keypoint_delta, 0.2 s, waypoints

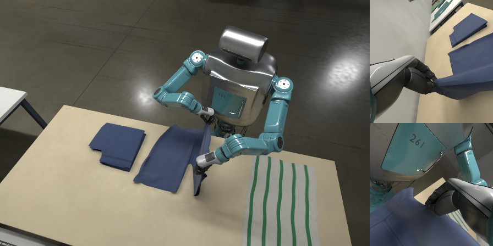R 134 937 719, 11 99 -6, 99 -11 3, 0, tips 12 46 122, 20 51 124, 4 56 125. L 82 872 395, -8 99 -9, 98 9 16, 0, tips 9 -44 122, 21 -51 124, 3 -57 125. Base. Camera 1951, 0 80 60, 100 -1 0

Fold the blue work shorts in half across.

R472495507501501499510499499t507523488i499483491m500490495 L464491509503500497503500497t509475488i498517491m502512494 B500500500
